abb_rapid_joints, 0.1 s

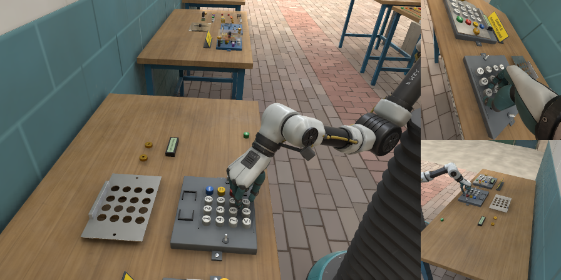R joints 28 -2 85 5 -77 -11, 588 -192 43, 0 0 -100, 98 21 0, 13, tips 15 27 124, 15 65 125, 7 45 63, -10 43 56, -22 42 52. Torso joints 402. Base. Camera 914 244 608, -37 -73 -58, -90 44 2
MoveAbsJ [28.4,-2.3,85.1,5.0,-76.6,-11.1], vmax, fine, tool0;
g_MoveTo 13.1;
Set_thumb [15.0,26.8,124.1];
Set_index [15.5,64.8,125.1];
Set_middle [7.0,44.9,63.0];
Set_ring [-10.3,42.9,56.4];
Set_little [-22.3,42.1,51.5];
Set_torso [402.2];
Set_base [0.0,0.0,0.0];

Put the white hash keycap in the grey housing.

MoveAbsJ [28.8,-2.0,87.5,5.3,-79.2,-10.9], vmax, fine, tool0;
g_MoveTo 19.6;
Set_thumb [15.0,22.8,124.1];
Set_index [15.5,71.1,125.0];
Set_middle [6.0,42.9,70.0];
Set_ring [-10.3,40.9,62.4];
Set_little [-22.3,41.1,54.5];
Set_base [0.0,0.1,0.0];
